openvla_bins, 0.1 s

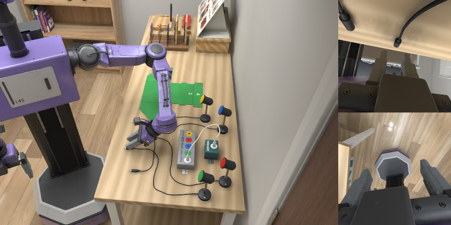R -477 201 889, 0 71 70, -91 29 -30, 94. L -166 129 1253, -75 46 47, -2 70 -71, 30. Base. Camera 1013, 0 -71 -70

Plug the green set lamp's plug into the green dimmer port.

128 128 128 128 128 128 255 128 131 131 128 128 128 82 128 128 128
